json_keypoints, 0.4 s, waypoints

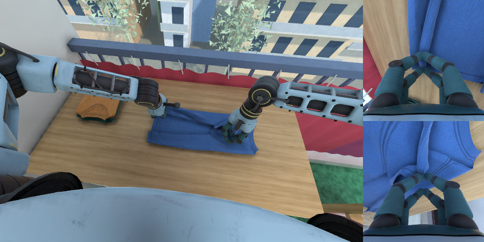R 369 -146 45, -21 13 -97, -55 -83 0, 0, tips 19 -5 132, 19 10 132, -19 5 132, -19 -5 132. L 464 149 27, 36 0 -93, -93 0 -36, 0, tips 19 3 131, 19 -6 131, -19 -7 133, -19 8 132. Base. Head 8 60. Camera 120 9 562, 49 7 -87, 14 -99 0
{"right": {"points": [393.8, -162.1, 161.8, 374.6, -138.0, 45.4, 363.5, -154.6, 45.5], "thumb": [19.4, -5.4, 132.1], "index": [18.6, 9.7, 132.3], "middle": [-18.6, 4.9, 132.1], "ring": [-18.6, -5.4, 132.0]}, "left": {"points": [420.5, 149.1, 139.4, 454.4, 148.5, 23.8, 473.1, 148.6, 31.0], "thumb": [19.1, 2.9, 130.5], "index": [18.6, -6.3, 131.2], "middle": [-18.6, -7.0, 132.7], "ring": [-18.6, 7.8, 131.6]}, "base": [0.0, 0.0, 0.000], "head": [0.141, 1.048]}

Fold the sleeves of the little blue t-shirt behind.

{"right": {"points": [384.4, -161.2, 153.2, 362.8, -138.9, 36.8, 353.3, -156.5, 36.9], "thumb": [18.8, 11.4, 123.6], "index": [18.6, -12.4, 121.2], "middle": [-18.6, -16.1, 120.2], "ring": [-18.6, 14.6, 121.0]}, "left": {"points": [416.1, 149.1, 135.9, 451.9, 148.8, 21.0, 470.4, 148.9, 28.5], "thumb": [18.9, -21.8, 114.0], "index": [18.6, 30.5, 103.0], "middle": [-18.6, 31.8, 101.9], "ring": [-18.6, -28.8, 103.5]}, "base": [-0.2, 0.0, 0.000]}
